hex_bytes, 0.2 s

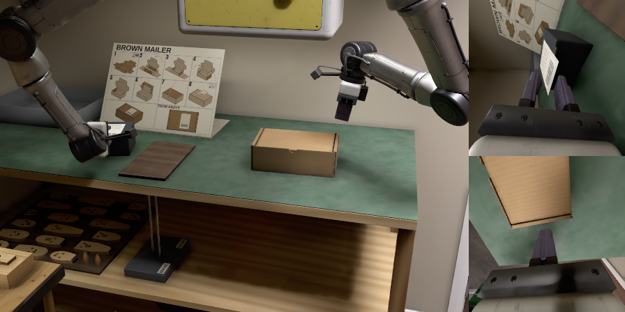R 297 476 1423, -17 98 4, 25 0 97, 0. L -383 541 1458, 0 20 98, 0 98 -20, 30. Base. Camera 1468, 0 39 92, 100 1 0

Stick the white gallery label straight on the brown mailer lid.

8057F97FD800800800FFC80F80589A7FC7F9805AEF800800800
